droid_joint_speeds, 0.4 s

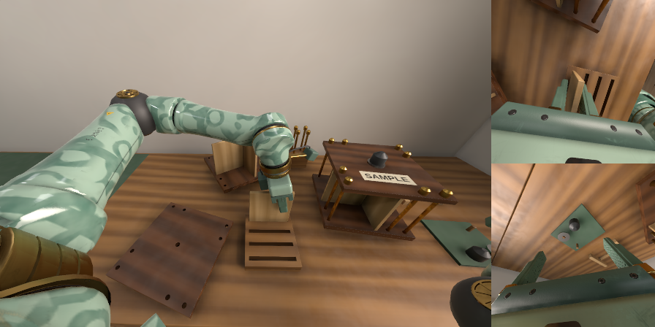R joints 88 -17 44 76 86 133 95, 697 -323 903, 34 -1 -94, 1 100 -1, 110. L joints 119 45 -101 117 -112 84 -7, 512 139 860, 13 -20 -97, -82 -58 1, 22. Torso joints 169. Base. Head 36 37. Camera 219 51 1214, 65 47 -60, 58 -81 0

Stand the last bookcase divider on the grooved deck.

[0.00, 0.00, 0.00, 0.00, 0.00, 0.00, 0.00, 0.00, -0.08, 0.00, -0.03, 0.01, -0.07, -0.07, 0.04, 0.80, 0.000, 0.000, 0.000, 0.000, 0.00, 0.00]
